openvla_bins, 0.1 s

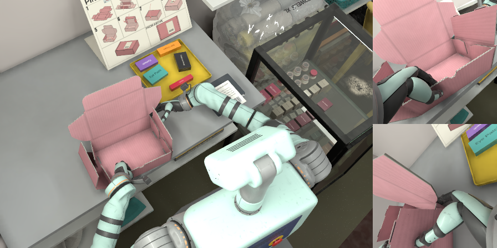R -118 -17 1611, -64 66 -39, -63 -16 76, 81, tips 13 -10 103, 18 89 104, 3 90 105. L -193 173 1537, 23 31 92, 49 78 -39, 0, tips 16 -34 103, 17 -47 105, 3 -46 103. Base. Camera 2340, 7 -48 -87

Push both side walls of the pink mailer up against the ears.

126 129 127 127 137 133 255 128 128 128 128 128 128 128 128 128 128 128 128 128 128 128 0 128 128 128 128 128 128 128 128 128 128 128 128
